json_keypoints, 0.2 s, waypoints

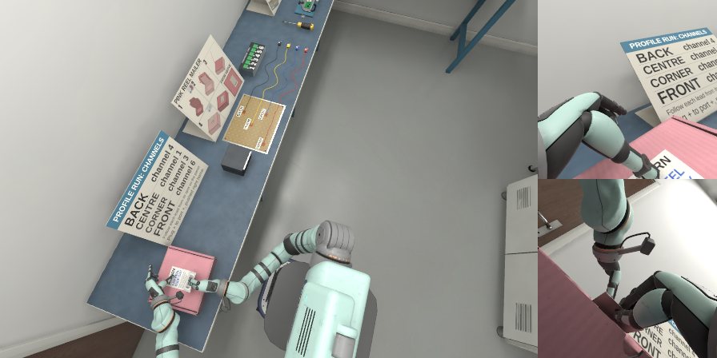R 493 62 84, 86 8 -50, 50 5 86, 0, tips 13 33 105, 18 41 105, 4 41 105. L 623 66 97, 24 -61 -75, -93 9 -37, 59, tips 13 11 103, 13 -85 105, 5 -37 63. Base. Camera 209 -79 1175, 12 -32 -94, -94 -33 0
{"right": {"points": [389.8, 53.1, 144.6, 488.1, 61.8, 75.6, 498.1, 62.7, 92.9], "thumb": [12.8, 32.8, 104.6], "index": [18.1, 40.6, 105.0], "middle": [3.5, 41.1, 105.5]}, "left": {"points": [594.3, 139.4, 187.0, 586.1, 69.4, 82.2, 659.3, 61.9, 111.3], "thumb": [12.8, 10.7, 103.2], "index": [12.8, -85.2, 105.0], "middle": [4.9, -36.9, 62.5]}, "base": [0.0, 0.0, 0.000]}

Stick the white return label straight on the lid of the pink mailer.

{"right": {"points": [389.3, 53.6, 145.2, 487.6, 62.3, 76.1, 497.7, 63.3, 93.6], "thumb": [14.5, 48.0, 99.0], "index": [16.7, 31.8, 101.7], "middle": [4.0, 34.3, 101.7]}, "left": {"points": [594.6, 139.5, 182.4, 586.4, 69.5, 77.5, 659.8, 62.0, 106.8], "thumb": [12.6, 10.7, 103.1], "index": [12.9, -88.6, 103.8], "middle": [4.9, -36.5, 63.1]}, "base": [0.0, -0.1, 0.000]}
